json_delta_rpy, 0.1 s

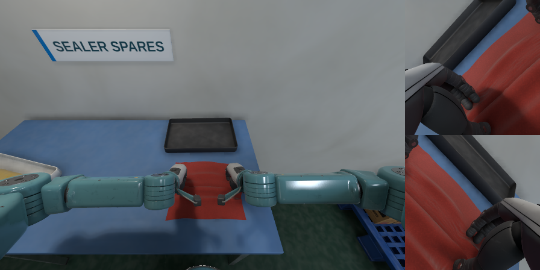R 418 -105 815, 0 0 -100, 100 9 0, 38, tips 15 21 125, 21 74 125, 4 73 125. L 415 76 815, 1 0 -100, -100 5 -1, 33, tips 15 -24 124, 21 -72 125, 4 -71 125. Base. Head 0 46. Camera 155 0 1347, 70 0 -72, 0 -100 0

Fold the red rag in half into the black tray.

{"right": {"position": {"x": -0.7, "y": 0.0, "z": 0.2}, "grip": 0.34, "thumb": {"thumb_x": 0.5, "thumb_y": 6.2, "thumb_z": -0.2}, "index": {"index_x": 0.0, "index_y": -4.6, "index_z": 0.0}, "middle": {"middle_x": 0.0, "middle_y": -6.0, "middle_z": -0.4}}, "left": {"position": {"x": -0.7, "y": -0.3, "z": 0.8}, "grip": 0.31, "thumb": {"thumb_x": -0.1, "thumb_y": -8.0, "thumb_z": -0.8}, "index": {"index_x": -0.1, "index_y": 5.0, "index_z": -0.2}, "middle": {"middle_x": 0.0, "middle_y": 6.0, "middle_z": 0.1}}}
